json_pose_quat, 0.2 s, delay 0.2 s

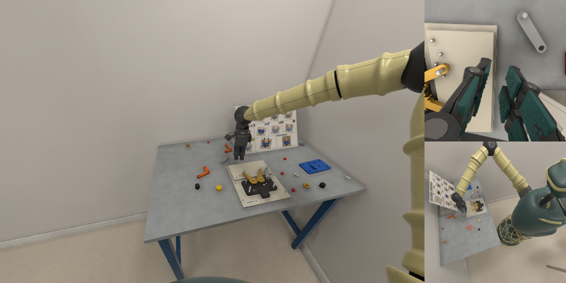R 736 -119 81, 0 0 -100, 100 0 0, 23. Base. Camera 138 3 577, 82 3 -57, 4 -100 0
{"arm": {"position": [0.736, -0.119, 0.081], "rotation": [0.000, 0.707, 0.707, -0.002], "gripper": 0.023}, "base": [0.000, 0.000, 0.000]}

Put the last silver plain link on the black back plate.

{"arm": {"position": [0.758, -0.064, 0.064], "rotation": [0.002, 0.439, 0.898, 0.001]}}
